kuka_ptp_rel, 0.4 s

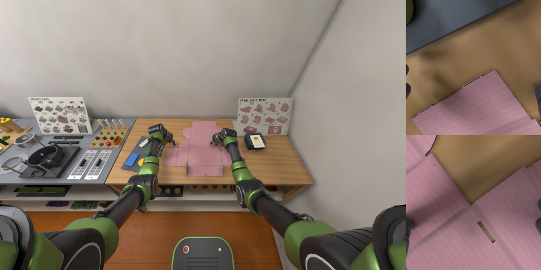R joints -7 30 62 24 -61 115, 722 -127 29, 20 -17 -97, -50 -87 5, 126, tips 0 -76 146, 12 74 147, -12 74 147. L joints 5 34 59 19 -69 130, 698 265 30, -8 17 -98, 76 -63 -17, 126, tips 0 75 146, 12 -74 147, -12 -74 147. Torso joints 654. Base. Head 0 48. Camera 111 0 838, 67 0 -74, 0 -100 0

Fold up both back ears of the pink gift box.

R: PTP_REL {A1 0.06, A2 -0.01, A3 0.02, A4 0.05, A5 -0.06, A6 0.06}
R: GRIP(125.7)
L: PTP_REL {A1 -2.04, A2 1.20, A3 -2.66, A4 -0.88, A5 2.20, A6 2.08}
